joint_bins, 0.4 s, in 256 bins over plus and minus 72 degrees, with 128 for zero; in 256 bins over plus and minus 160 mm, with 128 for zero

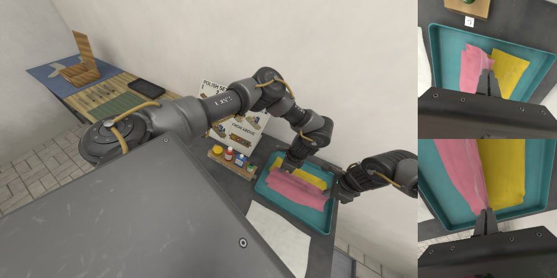R joints 89 3 -123 62 -56 11 47, 622 -101 87, 6 2 -100, 96 28 7, 3. L joints 88 4 -119 71 -61 8 86, 571 85 84, 0 0 -100, 96 28 0, 2. Torso joints 839. Base. Camera 98 61 709, 39 49 -78, 79 -62 0

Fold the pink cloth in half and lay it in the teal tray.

118 124 126 114 143 118 122 2 119 120 120 96 133 140 111 6 128 128 128 128
